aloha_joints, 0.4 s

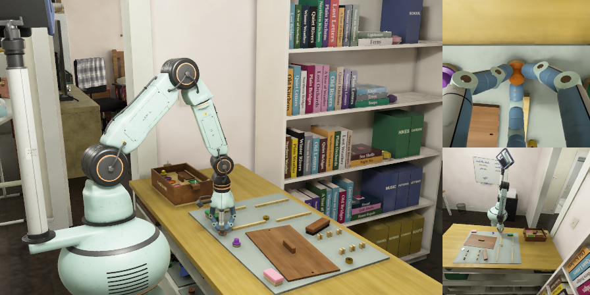R joints 85 41 122 19 18 -74, 14 -412 837, 0 0 -100, 88 -48 0, 14, tips 0 -13 146, 13 8 147, -13 8 146. Torso joints 304. Base. Camera -1361 248 1586, 87 -41 -28, -43 -90 -1
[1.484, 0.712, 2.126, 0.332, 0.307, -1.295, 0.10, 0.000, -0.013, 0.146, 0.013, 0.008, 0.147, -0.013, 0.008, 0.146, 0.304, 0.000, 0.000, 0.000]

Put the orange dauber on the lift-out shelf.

[1.336, 0.618, 2.116, 0.282, 0.395, -1.147, 0.00, 0.000, -0.007, 0.143, 0.003, 0.001, 0.141, -0.006, 0.003, 0.142, 0.304, 0.000, 0.000, 0.000]
